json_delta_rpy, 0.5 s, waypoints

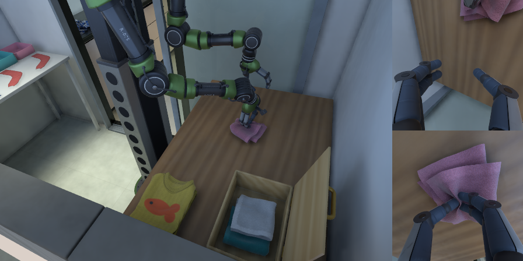R 421 110 37, -1 -1 -100, -33 -94 2, 0, tips 0 -6 142, 12 9 145, -12 9 145. L 413 274 138, 53 -1 -85, -85 0 -53, 59, tips 0 39 146, 12 -38 147, -12 -37 147. Base. Camera 659 -713 813, -39 61 -69, 87 48 -7

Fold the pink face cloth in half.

{"right": {"position": {"x": 0.7, "y": -10.9, "z": 36.9}, "rotation": {"roll": 1.1, "pitch": -0.4, "yaw": 5.3}, "thumb": {"thumb_x": 0.0, "thumb_y": 15.7, "thumb_z": -8.4}, "index": {"index_x": 0.0, "index_y": -15.3, "index_z": -7.0}, "middle": {"middle_x": 0.0, "middle_y": -14.6, "middle_z": -6.4}}, "left": {"position": {"x": -0.1, "y": 0.2, "z": -0.8}, "rotation": {"roll": 0.0, "pitch": 0.4, "yaw": 0.0}, "thumb": {"thumb_x": 0.0, "thumb_y": -0.2, "thumb_z": 0.0}, "index": {"index_x": 0.0, "index_y": -0.4, "index_z": 0.0}, "middle": {"middle_x": 0.0, "middle_y": 0.1, "middle_z": 0.1}}, "base": {"forward": 0.3, "left": -0.2, "turn_left": 0.0}}
